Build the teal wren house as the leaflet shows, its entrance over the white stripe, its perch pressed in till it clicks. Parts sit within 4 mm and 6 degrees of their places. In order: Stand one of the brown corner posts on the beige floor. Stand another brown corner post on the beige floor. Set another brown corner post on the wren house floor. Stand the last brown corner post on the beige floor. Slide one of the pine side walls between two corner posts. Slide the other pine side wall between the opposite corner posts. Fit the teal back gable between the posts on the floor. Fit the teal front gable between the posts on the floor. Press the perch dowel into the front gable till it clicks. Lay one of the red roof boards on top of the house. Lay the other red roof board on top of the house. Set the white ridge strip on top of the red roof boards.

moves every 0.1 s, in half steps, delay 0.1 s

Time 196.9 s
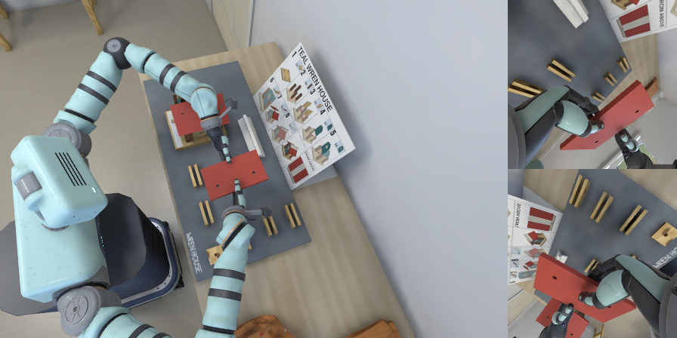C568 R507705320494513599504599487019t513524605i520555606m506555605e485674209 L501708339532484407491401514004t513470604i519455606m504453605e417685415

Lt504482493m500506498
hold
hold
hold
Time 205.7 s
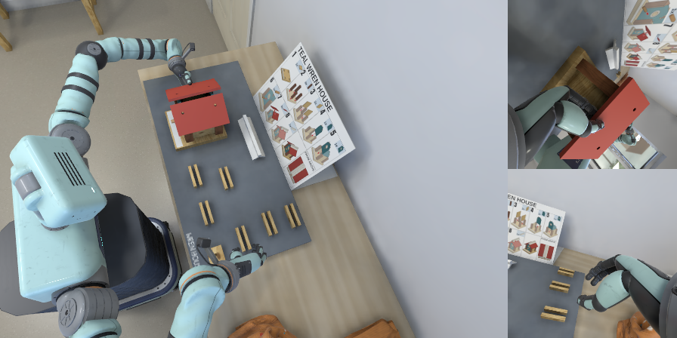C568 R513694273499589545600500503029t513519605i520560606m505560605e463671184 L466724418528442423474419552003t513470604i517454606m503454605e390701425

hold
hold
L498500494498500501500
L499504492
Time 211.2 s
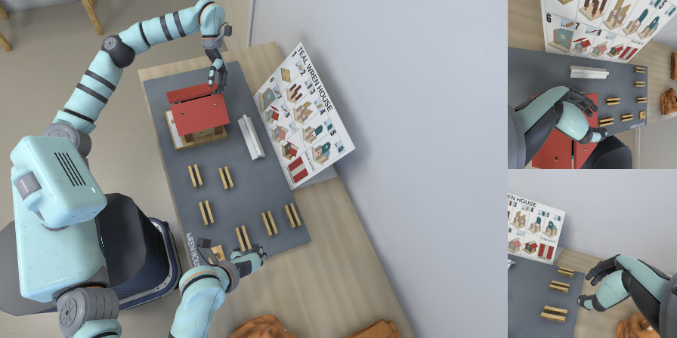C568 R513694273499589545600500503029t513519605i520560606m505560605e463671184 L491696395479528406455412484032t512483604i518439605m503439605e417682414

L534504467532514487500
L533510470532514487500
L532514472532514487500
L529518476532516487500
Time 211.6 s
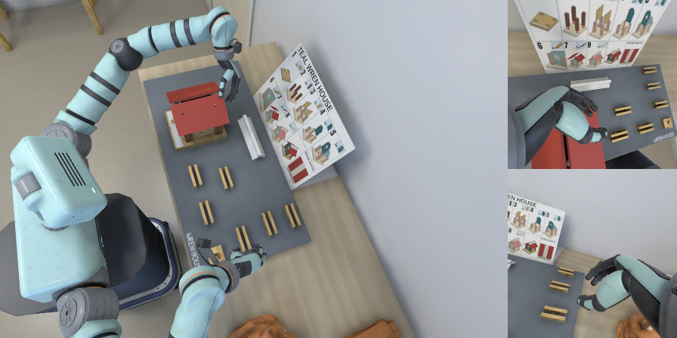C568 R513694273499589545600500503029t513519605i520560606m505560605e463671184 L499699389472551419444423470032t512483604i518439605m503439605e425678408

L526524479531516486500
L525528482531514486500
L524532484532514487500
L523536487532516487500
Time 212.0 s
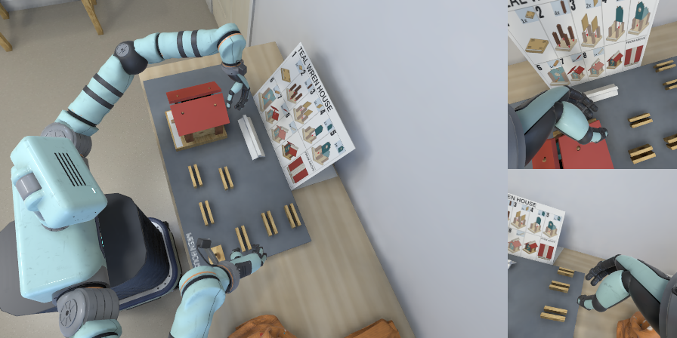C568 R513694273499589545600500503029t513519605i520560606m505560605e463671184 L505706385470572437433437460032t512483604i518439605m503439605e429677405

L520540490531516486500
L519542493531514486500
L519542493532514487500
L517542493532514487500
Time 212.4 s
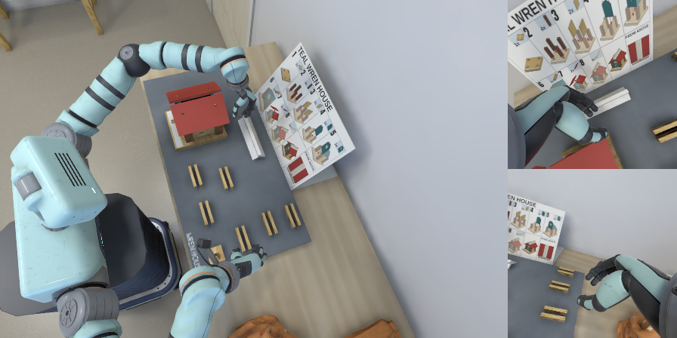C568 R513694273499589545600500503029t513519605i520560606m505560605e463671184 L511716384471587461423454456032t512483604i518439605m503439605e431678404

L517544493532516487500
L517544493532516487500
L519544493531516486500
L519544493531516486500
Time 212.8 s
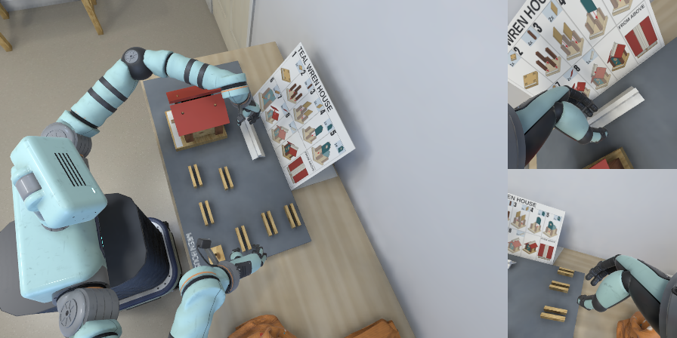C568 R513694273499589545600500503029t513519605i520560606m505560605e463671184 L515725384475595483415470456032t512483604i518439605m503439605e433680403

L517546493530514488500
L517546493530514488500
L516542492527514487500
L512536493523512489500
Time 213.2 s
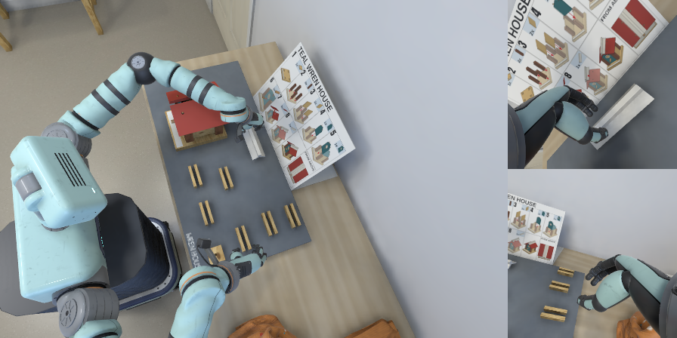C568 R513694273499589545600500503029t513519605i520560606m505560605e463671184 L520737383485598512408490463032t512483604i518439605m503439605e436683401

L509526496519510493500
L504516499513506495500
L499508498
hold
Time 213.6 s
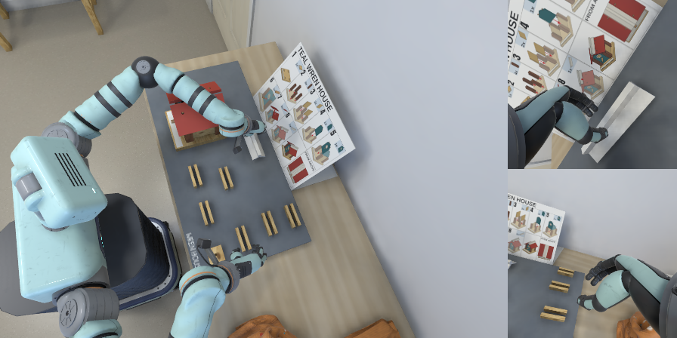C568 R513694273499589545600500503029t513519605i520560606m505560605e463671184 L523743382491597525405499468032t512483604i518439605m503439605e439686399

L498496501
hold
hold
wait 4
L497498503
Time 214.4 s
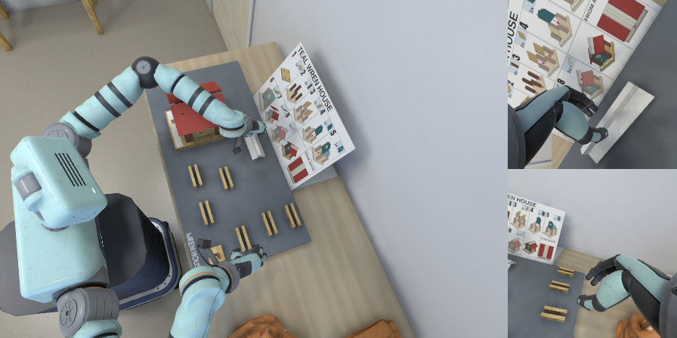C568 R513694273499589545600500503029t513519605i520560606m505560605e463671184 L523743382491597524405500468032t512483604i518439605m503439605e439686399

hold
L497498503
hold
hold
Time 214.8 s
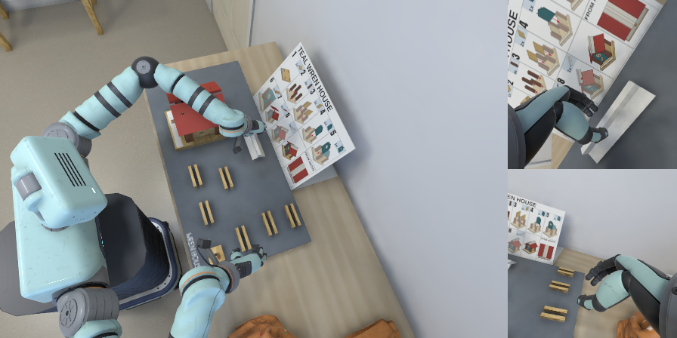C568 R513694273499589545600500503029t513519605i520560606m505560605e463671184 L523743383491597524405499468032t512483604i518439605m503439605e439686400

L497508503t501499500
L497520508t500497500i500503500m501503500
L497524508t501496500i500502500m501501500
L496520506t501493499i500505499m500502499
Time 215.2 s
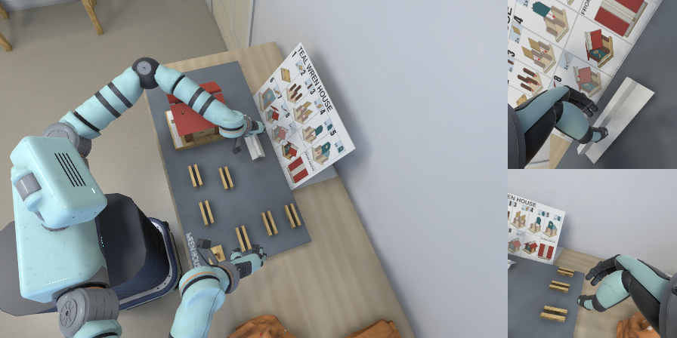C568 R513694273499589545600500503029t513519605i520560606m505560605e463671184 L523746384491597524405499468030t513482604i518439605m503439605e439687400

L496510501499500498500t500500501i500501500m500501500
Lt500497500i500503500m500502500
Lt500501500i500499500
L496496501t500498500i500502500m500502500
Lt500496500i500504500m500504500
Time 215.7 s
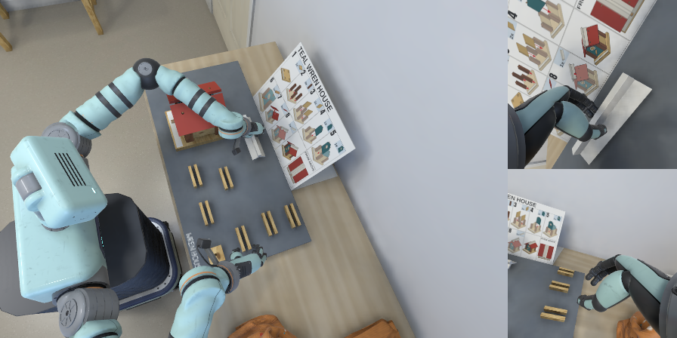C568 R513694273499589545600500503029t513519605i520560606m505560605e463671184 L522749384492597524405500468023t513478604i518443605m504442605e439689401

Lm500504500
Lt500496500i500504500m500504500
Lt499496500i500504500m500504500
Lt499496500i500504500m500504500
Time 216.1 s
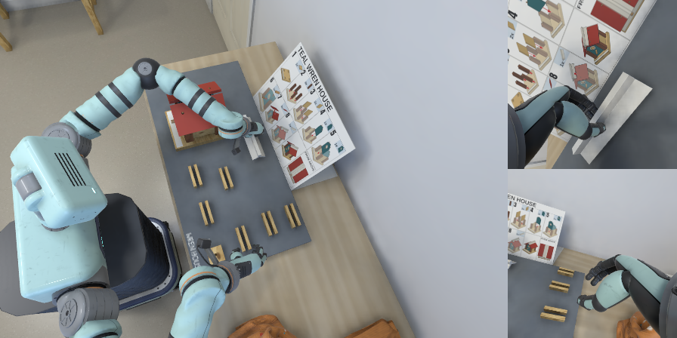C568 R513694273499589545600500503029t513519605i520560606m505560605e463671184 L522749384492597524405500468015t513474604i518447605m504446605e438689401

Lt500496500i500504500m500505500
Lt500501500i500501500m500505500
Lt500498499i500501499m500500499
Lt501493498i500503499m500500499
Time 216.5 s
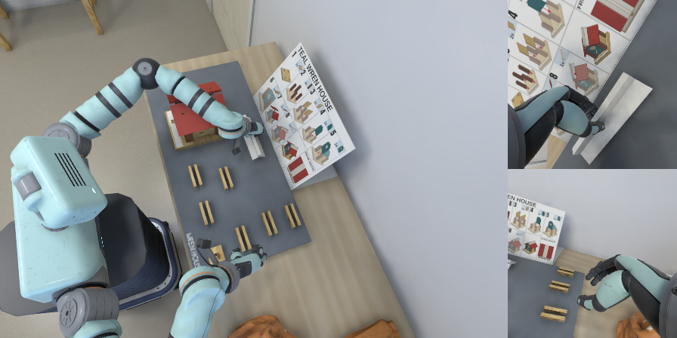C568 R513694273499589545600500503029t513519605i520560606m505560605e463671184 L522749384492597524405500468010t513472605i518450606m504450606e438689401

Lt501488496i500506498m500501499
Lt501488496m500503499
Lt501490497i499507498
hold
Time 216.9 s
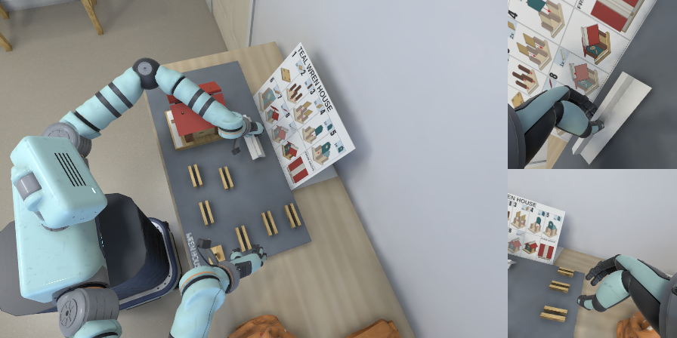C568 R513694273499589545600500503029t513519605i520560606m505560605e463671184 L522749384492597524405500468008t513470604i518450605m503450605e438689401

hold
L498478501
L498456501
L497432499
L496414500
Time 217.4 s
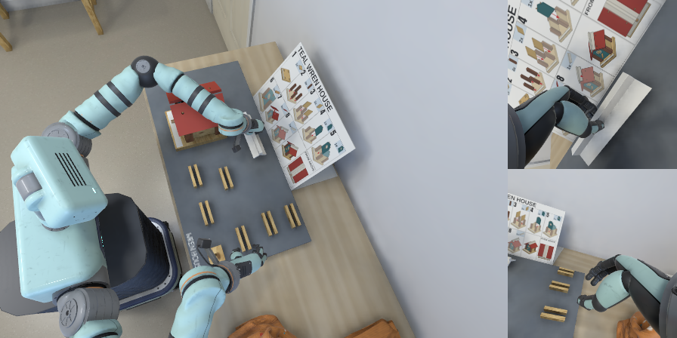C568 R513694273499589545600500503029t513519605i520560606m505560605e463671184 L522743384492597524405500468008t513471604i517450605m503450605e438687401

L496404500
L498398501
L498394501
L494394500502498499500
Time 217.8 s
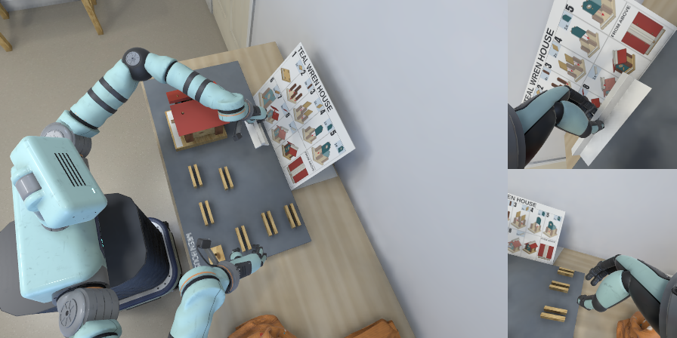C568 R513694273499589545600500503029t513519605i520560606m505560605e463671184 L522721384492597524405500468008t513470604i517450605m503450605e436677399

L484402504502488499500
L472414507500476500500
L463436510500468500500
L459458512500466500500
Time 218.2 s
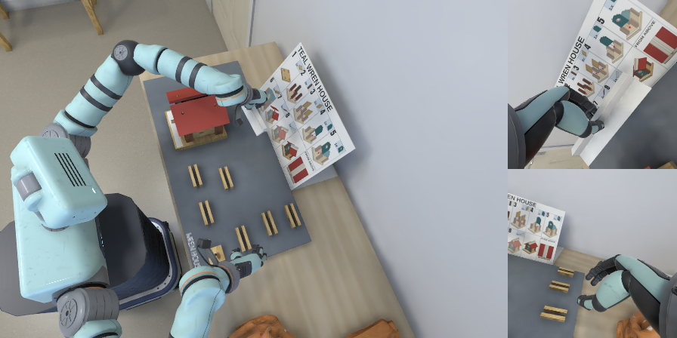C568 R513694273499589545600500503029t513519605i520560606m505560605e463671184 L519703385490597523409500459008t513470604i517450605m503450605e433666395

L459474512501464502500
L462484513501464502500
L461490511500464500500
L461494511500462500500t500491497i500507497
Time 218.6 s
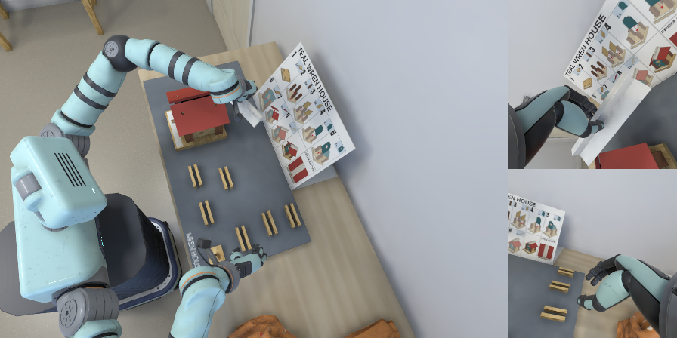C568 R513694273499589545600500503029t513519605i520560606m505560605e463671184 L510697388483597519425500434008t513470604i517450605m503450605e430660393

R496496500 L461496511501464502500
L461498511501464502500
L462498513500464500500
L462498513500464500500
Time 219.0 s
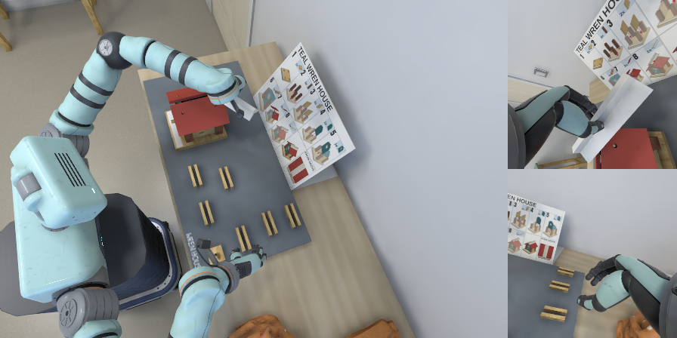C568 R513694273499589545600500503029t513519605i520560606m505560605e463671184 L501696390479597514446500416008t512471604i518451605m503450605e428657392

L461498511501464502500
L459498512501464502500
L459498512501464502500
L459498512501464502500
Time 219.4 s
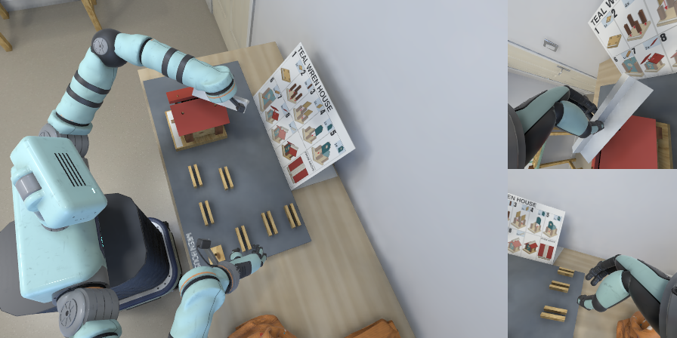C568 R513694273499589545600500503029t513519605i520560606m505560605e463671184 L493697392476597507471500404008t512471604i518451605m503450605e425654391

L459498512500464500500
L459498512500464500500
L460498514501464502500
L460496514501464502500e494498502
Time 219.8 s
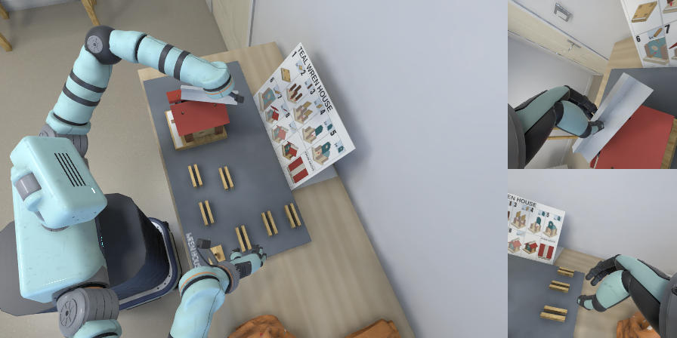C568 R513694273499589545600500503029t513519605i520560606m505560605e463671184 L484697394475597500498500400008t512471604i518451605m503450605e423652391

L458498512500464500500
L459500512500466500500
L466508511500472500500
L473518508501478502500e499502503
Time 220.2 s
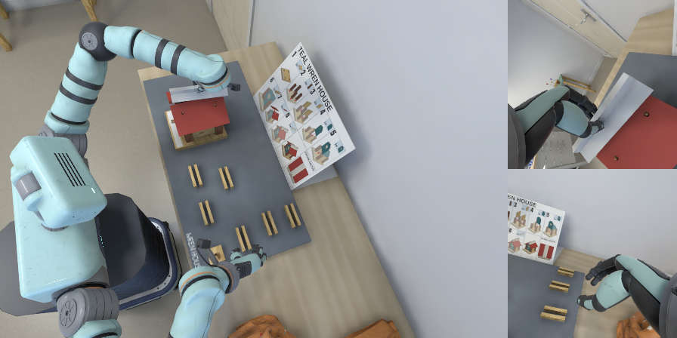C568 R513694273499589545600500503029t513519605i520560606m505560605e463671184 L476697397476597494524500403008t512471604i518451605m503450605e419651392

L484524504501488502500
L494524500500496500500
L497514499
L498502501
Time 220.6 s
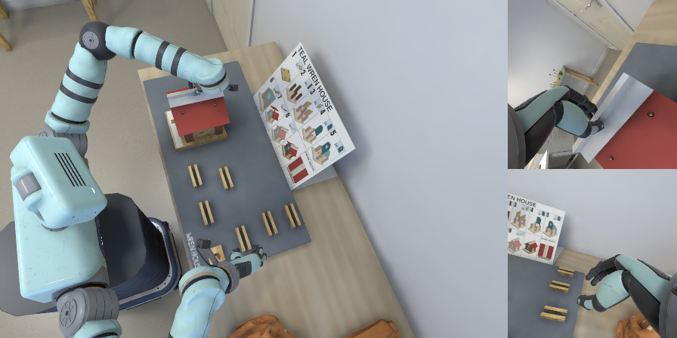C568 R513694273499589545600500503029t513519605i520560606m505560605e463671184 L474703397476597492532500405008t512471604i518451605m503450605e419652394

hold
hold
hold
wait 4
L496504500500498500500
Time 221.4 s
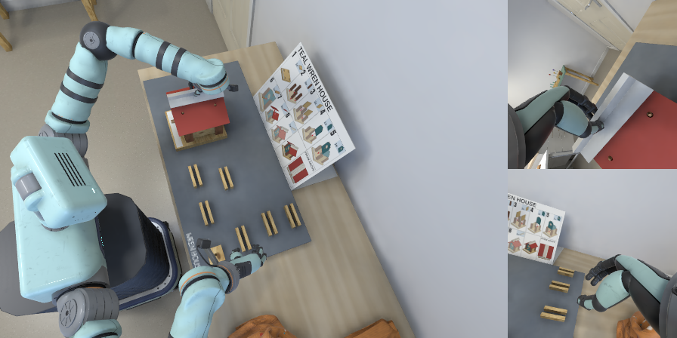C568 R513694273499589545600500503029t513519605i520560606m505560605e463671184 L474703398476597492532500405008t512471604i518451605m503450605e419652395

L496512500
L498514501500496500500
L498510501
hold
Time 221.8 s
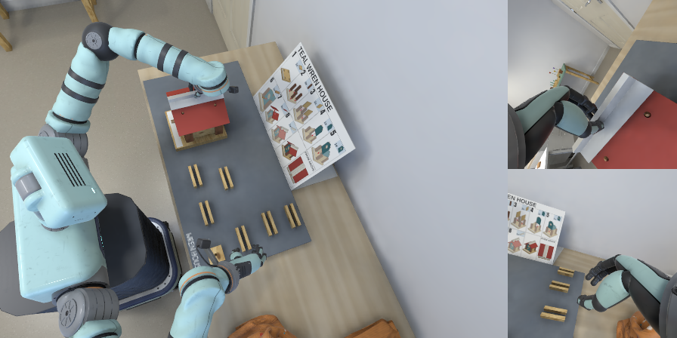C568 R513694273499589545600500503029t513519605i520560606m505560605e463671184 L474706398476597492534500406008t512471604i518451605m503450605e419654396

hold
L497498499
Lt502491497m500504498
hold
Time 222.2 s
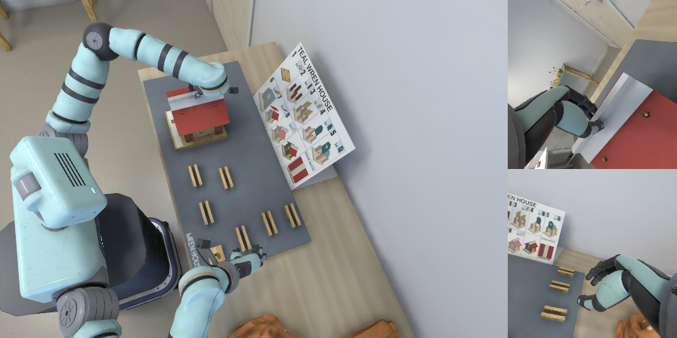C568 R513694273499589545600500503029t513519605i520560606m505560605e463671184 L474706397476597491534500406008t512471604i518451605m503450605e420654396

hold
Lt501495499i500503499m500502499
Lt499500500i500499500m500500501
Lt500501500m500499500
Lt500501500i500498500m500498500
Lt500502500i500498500m500497500
Lt500503500i500497500m500497500
Lt500503500i500497500m500497500
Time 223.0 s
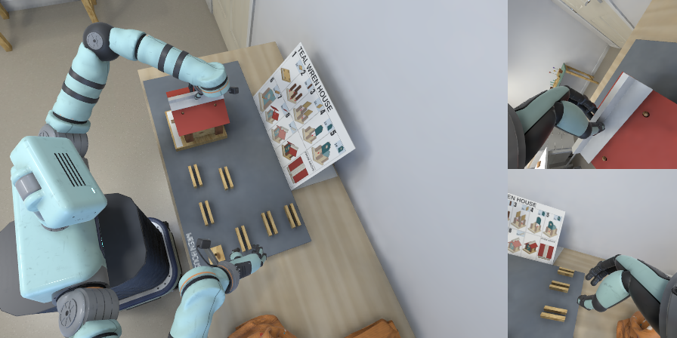C568 R513694273499589545600500503029t513519605i520560606m505560605e463671184 L474706397476597491534500406012t512473604i518449605m503448605e420654396

Lt500503500i500497500m500497500
hold
hold
Lt501501500i500499500
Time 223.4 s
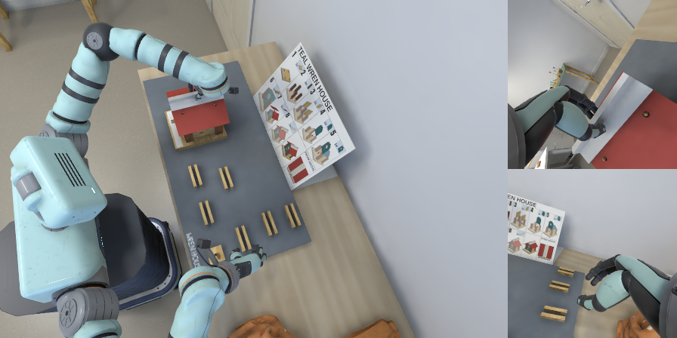C568 R513694273499589545600500503029t513519605i520560606m505560605e463671184 L474706397476597491534500406020t512477604i518445605m503444605e420654396

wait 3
L501478502t500502500i500498500m500498500
L505458507t500503500i500497500m500497500
L501448513499508492500
L491448521500518483500
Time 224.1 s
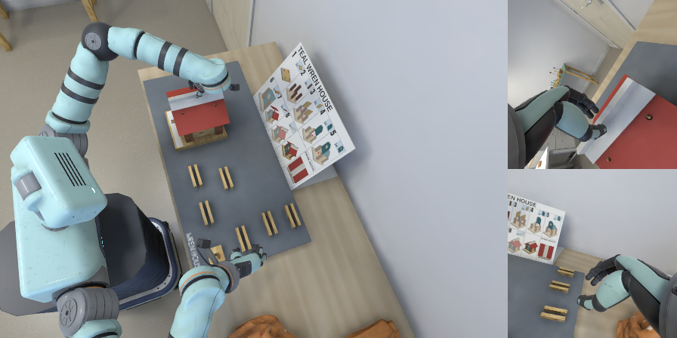C568 R513694273499589545600500503029t513519605i520560606m505560605e463671184 L474703398476597491534500406022t513478604i518443605m503443605e420652394

L478464530498524479500
L472480537497526477500
L471490542497526475500
L469496542497528475500
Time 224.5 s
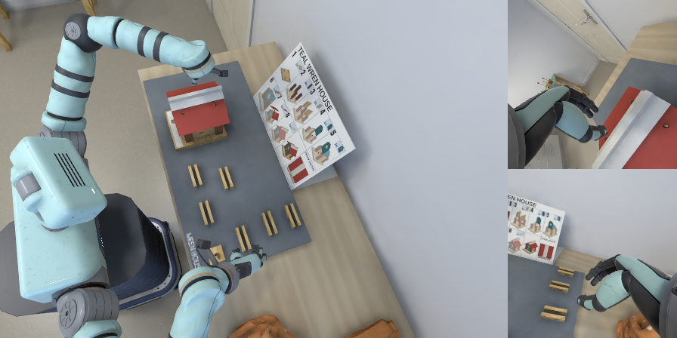C568 R513694273499589545600500503029t513519605i520560606m505560605e463671184 L472694404489599493518495402026t513480604i518441605m503441605e407652401

L469496540499528475500
L468496539499526475500
L469498540497526475500
L469498540497528475500
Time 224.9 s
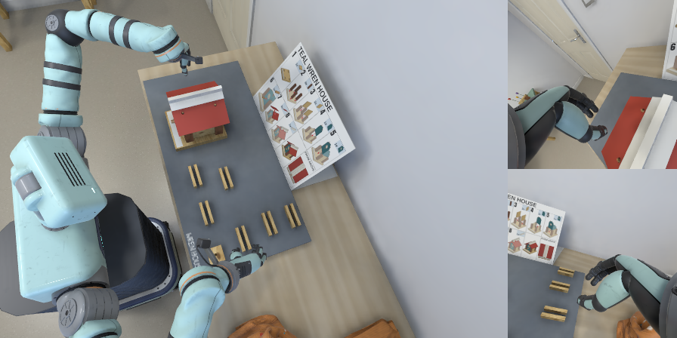C568 R513694273499589545600500503029t513519605i520560606m505560605e463671184 L466694413507599492495492400026t513480604i518441605m503441605e389661412

L469498542497528475500
L468498543497528475500
L467500541497528475500
L469500540499526477500
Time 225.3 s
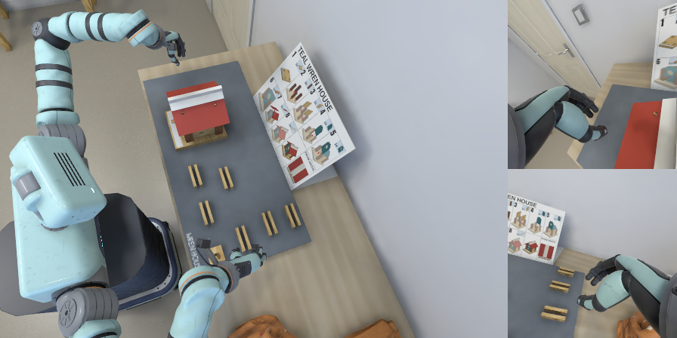C568 R513694273499589545600500503029t513519605i520560606m505560605e463671184 L460694423524596486472493404026t513480604i518441605m503441605e373676418

L474498536497524477500e445548498
L476498531498520479500e452534493
L481498523499514486500e467524494
L488496513499510492500e484518498
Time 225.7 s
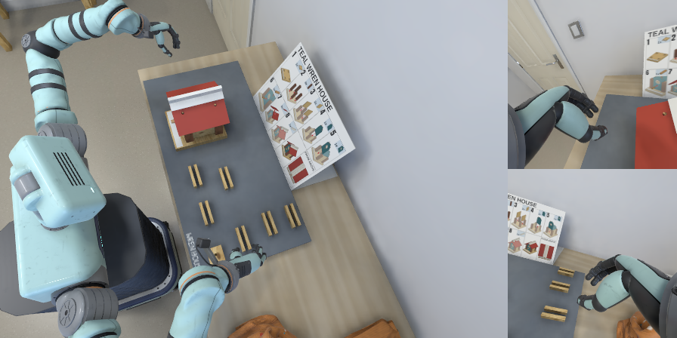C568 R513694273499589545600500503029t513519605i520560606m505560605e463671184 L454694431537591479454498411026t513480604i518441605m503441605e360687418

L494496507500506496500e496508500
hold
hold
hold
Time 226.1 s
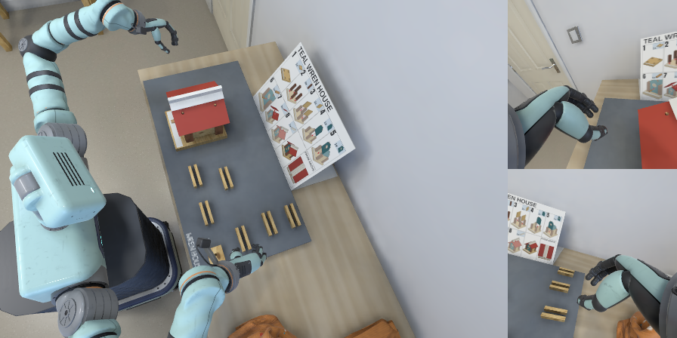C568 R513694273499589545600500503029t513519605i520560606m505560605e463671184 L453694433539589477450500414026t513480604i518441605m503441605e357690418

hold
L499498496
L498498494
L499496496
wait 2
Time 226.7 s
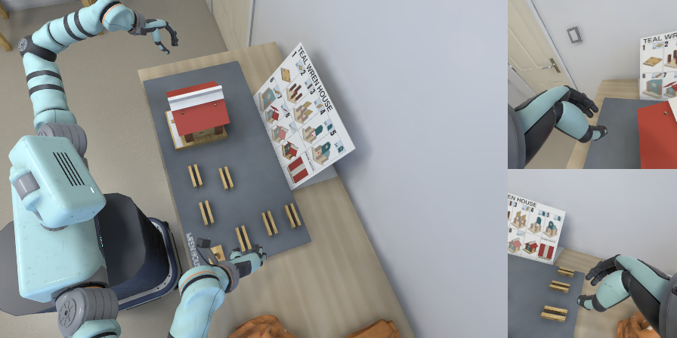C568 R513694273499589545600500503029t513519605i520560606m505560605e463671184 L453694433539589477450500414026t513480604i518441605m503441605e357690418

hold
hold
hold
hold
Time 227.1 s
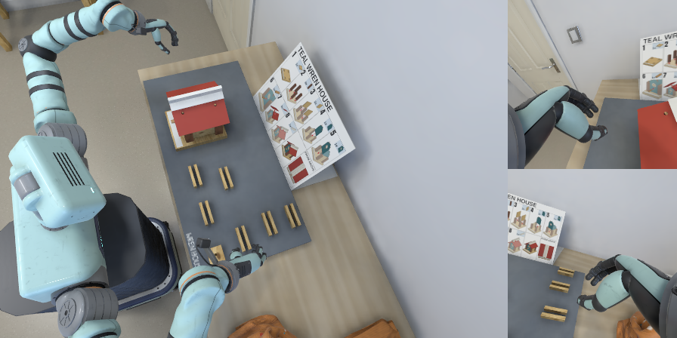C568 R513694273499589545600500503029t513519605i520560606m505560605e463671184 L453694433539589477450500414026t513480604i518441605m503441605e357690418

hold
hold
hold
hold
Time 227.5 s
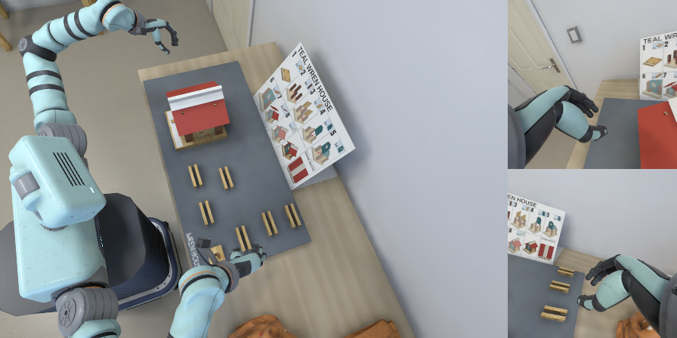C568 R513694273499589545600500503029t513519605i520560606m505560605e463671184 L453694433539589477450500414026t513480604i518441605m503441605e357690418

done
